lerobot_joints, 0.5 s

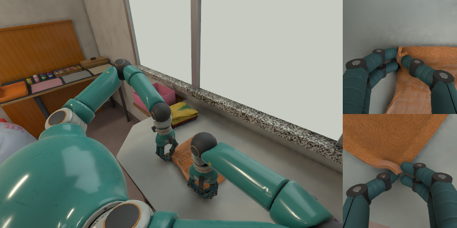R joints 116 81 -74 140 -85 84 -38, 377 -182 23, 3 1 -100, 55 -84 1, 1, tips 0 -9 144, 12 9 146, -12 8 145. L joints 140 52 -97 124 -81 70 99, 399 38 19, 4 0 -100, 100 0 4, 4, tips 0 10 144, 12 -11 146, -12 -10 146. Torso joints 274. Base. Camera 105 -405 598, 50 66 -56, 77 -64 -8
{"right_j1.pos": 115.7, "right_j2.pos": 81.5, "right_j3.pos": -73.6, "right_j4.pos": 140.0, "right_j5.pos": -85.0, "right_j6.pos": 83.9, "right_j7.pos": -37.6, "right_grip.pos": 1, "right_thumb_x.pos": 0.0, "right_thumb_y.pos": -9.4, "right_thumb_z.pos": 144.1, "right_index_x.pos": 11.5, "right_index_y.pos": 9.3, "right_index_z.pos": 146.1, "right_middle_x.pos": -11.5, "right_middle_y.pos": 8.0, "right_middle_z.pos": 145.4, "left_j1.pos": 140.4, "left_j2.pos": 51.9, "left_j3.pos": -97.3, "left_j4.pos": 124.1, "left_j5.pos": -80.9, "left_j6.pos": 70.4, "left_j7.pos": 98.8, "left_grip.pos": 3, "left_thumb_x.pos": 0.0, "left_thumb_y.pos": 10.4, "left_thumb_z.pos": 144.0, "left_index_x.pos": 11.5, "left_index_y.pos": -11.3, "left_index_z.pos": 146.3, "left_middle_x.pos": -11.5, "left_middle_y.pos": -10.0, "left_middle_z.pos": 145.8, "t1.pos": 273.8, "forward.pos": 0.0, "left.pos": 0.0, "turn_left.pos": 0.0}

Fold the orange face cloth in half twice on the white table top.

{"right_j1.pos": 117.0, "right_j2.pos": 80.0, "right_j3.pos": -75.1, "right_j4.pos": 140.7, "right_j5.pos": -85.2, "right_j6.pos": 83.3, "right_j7.pos": -35.4, "right_grip.pos": 22, "right_thumb_x.pos": 0.0, "right_thumb_y.pos": -22.0, "right_thumb_z.pos": 145.2, "right_index_x.pos": 11.5, "right_index_y.pos": 21.4, "right_index_z.pos": 146.4, "right_middle_x.pos": -11.5, "right_middle_y.pos": 21.7, "right_middle_z.pos": 146.4, "left_j1.pos": 140.2, "left_j2.pos": 51.7, "left_j3.pos": -97.5, "left_j4.pos": 125.3, "left_j5.pos": -81.6, "left_j6.pos": 70.1, "left_j7.pos": 100.2, "left_grip.pos": 26, "left_thumb_x.pos": 0.0, "left_thumb_y.pos": 29.2, "left_thumb_z.pos": 146.1, "left_index_x.pos": 11.5, "left_index_y.pos": -21.6, "left_index_z.pos": 146.2, "left_middle_x.pos": -11.5, "left_middle_y.pos": -22.1, "left_middle_z.pos": 146.3, "t1.pos": 275.4, "forward.pos": 0.0, "left.pos": -0.1, "turn_left.pos": 0.0}
